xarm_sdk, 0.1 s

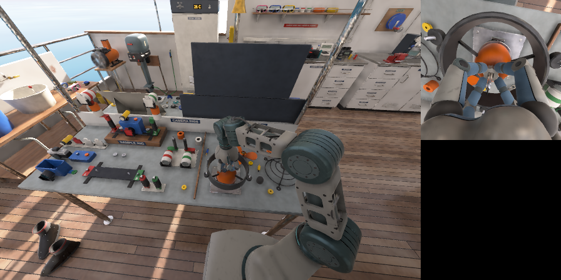R 440 156 136, 2 -12 -99, 53 85 -9, 29, tips 0 -23 157, 23 0 157, 0 24 157, -24 0 157. Base. Head 9 45. Camera 21 176 737, 70 11 -71, 16 -99 0
arm.set_servo_cartesian([440.4, 156.4, 136.1, -175.0, 4.7, 148.5])
arm.set_gripper_position(152)
arm.move_thumb(0.0, -23.3, 156.9)
arm.move_index(23.4, 0.0, 156.9)
arm.move_middle(0.0, 24.3, 157.3)
arm.move_ring(-24.2, 0.0, 157.1)
base.move(0.0, 0.0, 0.0)
head.move(9.3, 45.0)

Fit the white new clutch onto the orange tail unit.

arm.set_servo_cartesian([440.3, 156.5, 131.8, -175.2, 4.6, 148.6])
arm.set_gripper_position(73)
arm.move_thumb(0.0, -9.4, 150.0)
arm.move_index(2.4, 1.0, 146.8)
arm.move_middle(0.0, 0.4, 145.3)
arm.move_ring(-2.2, 0.0, 146.1)
